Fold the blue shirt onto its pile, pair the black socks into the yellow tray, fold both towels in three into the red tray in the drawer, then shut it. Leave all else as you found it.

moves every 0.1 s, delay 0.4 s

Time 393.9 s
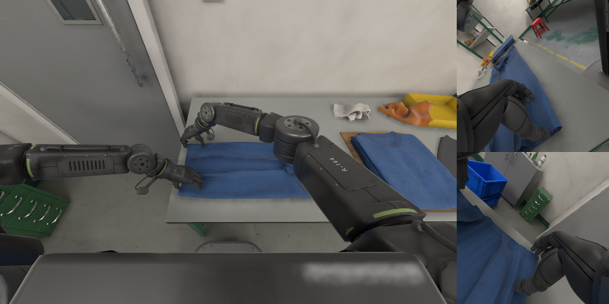C555 R464634353500600500400500500060t512503604i518575606m504575605r489576602l478574592e541571308 L465634304500600500400500500060t513497605i518424605m503425605r490424602l476423591e384554277 E500554

R502504498
hold
L501503499500500500500t500498500m501498500
Lt500497500m501497501
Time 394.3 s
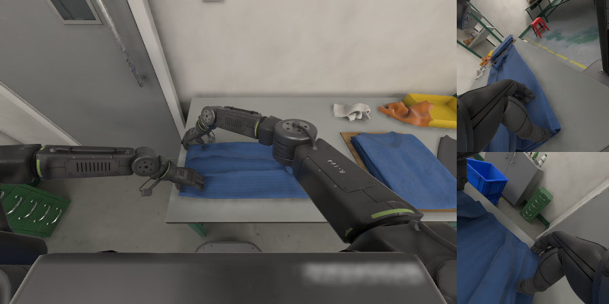C555 R464637352500600500400500500060t512503604i517576606m504575605r489576602l478574592e541573308 L466637304500600500400500500060t513498605i518424605m503425605r490424602l476423591e385556279 E500554

hold
Rm500500501 Lt501496500
Rt501502501r500499500l499501500 Li500501501m501499501
Rt501506500i500496499m500495500r500495500l499497500 Lt500493500i500506500m500505500r500504500l500505501
Ri500496500 Li500505500
Rt500504500i500495500r500495500l500497500 Lt500493500m500505500r500504500l500506500
Rt500505500i500494500m500495500r500495500l500497500 Lt500494500i500505500m500505500r500505500l500504500
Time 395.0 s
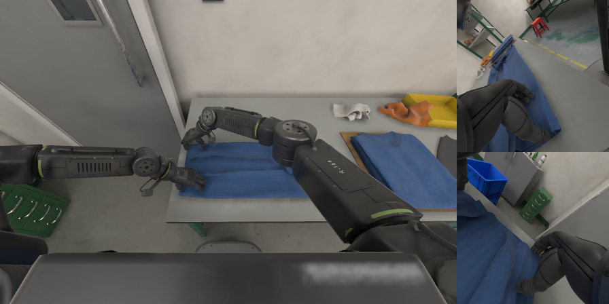C555 R464637353499600500400499500060t512503604i517576606m503576605r489576602l478574592e541574308 L466637305500600500400500500060t512498604i518425605m503426605r490424602l476423591e385556279 E500554

Rt500506500m500495501r500495500l500496500 Lt500494500i500505500l500504500
Ri500495500m500495501r500495500 Lt500494500i500505500m500505500r500505500l500505500
Ri501495500r500495500l500497500 Lt500494500i500505500r500505500
Rt501506500i501495500m500495500r500495500l500496500 Lt501494500i500505500m500505500r500505500l500504500
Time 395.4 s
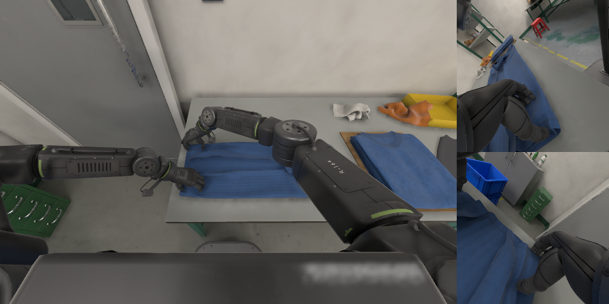C555 R464637353499600500400499500056t512504604i517573605m503574605r489570602l477571592e541574308 L466637305501600500400501500053t512495604i518428605m503429605r490428602l477429592e385556279 E500554

Ri500495500r500495500 Li500505500r500505500l500505500
Rt501506500i500495500r500495500l500496500 Lt501495500i500505500r500505500l500505500
Ri500495500m500495500r500495500l500496500 Lt500495500i500505500m501505500r500506500l500505500
Rt501506500i500495500r500495500l500496500 Lr500506500l500505500
